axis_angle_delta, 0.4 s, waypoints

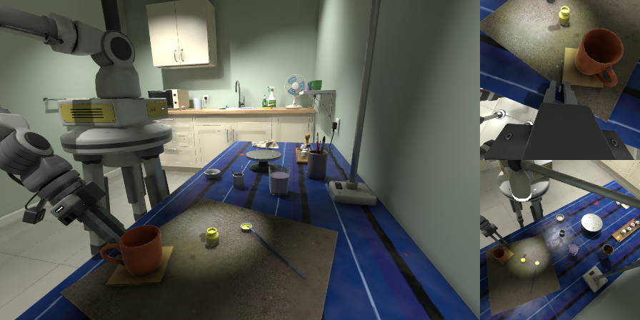R 257 -326 20, 57 16 -81, 27 -96 0, 15. Camera 580 -639 302, -22 93 -28, 97 23 -2

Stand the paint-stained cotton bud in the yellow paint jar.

position: 0.0 -0.1 -0.3; rotation: -0.67 0.44 -0.60 0.1; gripper: 0.0
